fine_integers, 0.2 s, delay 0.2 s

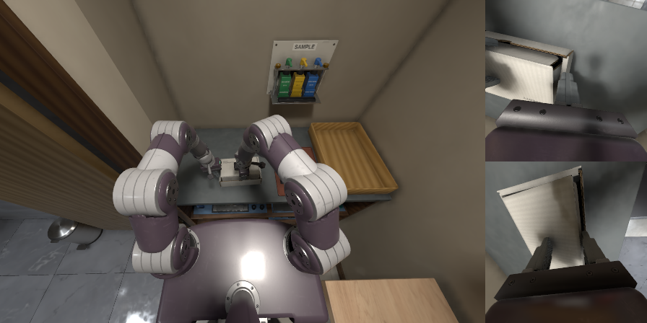R 448 -15 950, 21 1 -98, -98 -5 -21, 57. L 449 123 930, 1 -22 -98, -4 97 -22, 0. Base. Camera 11 -2 1710, 55 -1 -83, -2 -100 0
44799,-1504,94971,-21664,20493,-2137,5735,44900,12319,93017,-699,31168,-3500,0,0,0,0

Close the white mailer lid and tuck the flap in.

43675,-1566,94136,-21988,20805,-1605,9009,44798,12358,92509,-768,31271,-3432,0,-7,-8,2
